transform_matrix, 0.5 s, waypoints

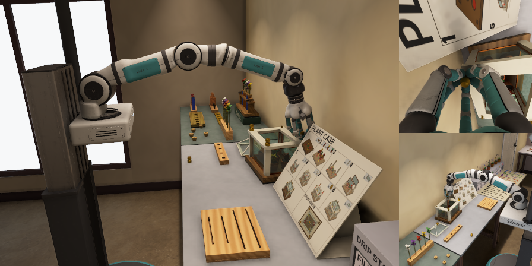R 856 -64 1015, 24 0 -97, -33 94 -8, 14, tips 0 -14 146, 14 -5 145, 9 13 146, -9 13 146, -14 -5 146. Base. Camera 268 -1170 1430, 14 94 -31, 99 -16 -5
matrix: -0.911 -0.333 0.243 0.856 -0.342 0.940 0.004 -0.064 -0.230 -0.079 -0.970 1.015; gripper: 0.014; thumb: 0.000 -0.014 0.146; index: 0.014 -0.005 0.145; middle: 0.009 0.013 0.146; ring: -0.009 0.013 0.146; little: -0.014 -0.005 0.146
base: 0.000 0.000 0.000

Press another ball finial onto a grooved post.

matrix: -0.911 -0.332 0.245 0.857 -0.342 0.940 0.004 -0.064 -0.231 -0.080 -0.970 1.003; gripper: 0.015; thumb: 0.000 0.010 0.129; index: -0.017 0.005 0.119; middle: -0.010 -0.015 0.119; ring: 0.012 -0.016 0.118; little: 0.019 0.006 0.118
